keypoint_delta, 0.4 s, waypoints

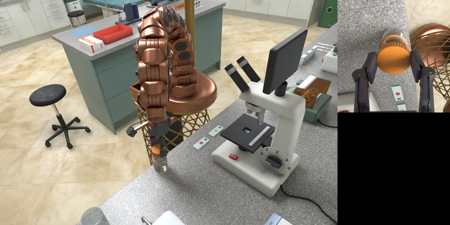R -98 608 575, -7 100 -5, -54 0 84, 52. Camera 717, -6 61 79, 99 10 0

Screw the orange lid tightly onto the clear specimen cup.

R497509498492499507502499490
